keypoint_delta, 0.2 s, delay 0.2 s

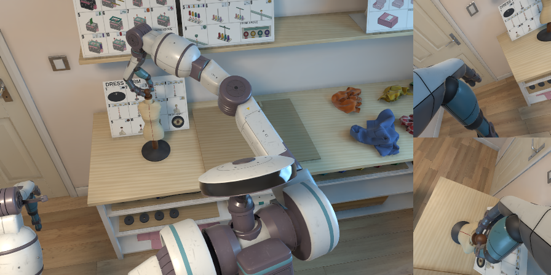R -253 948 1172, 46 89 -3, -88 46 7, 23, tips 21 34 153, 34 77 155, 9 78 154. L -582 1045 634, 0 100 0, 38 0 -92, 119, tips 22 14 152, 30 -130 154, 6 -130 154. Base. Camera 2150, 1 73 68, 100 -1 0

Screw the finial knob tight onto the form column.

R507500521472507453508491467t501512497i499497498m500496498 L500500500 B500500500
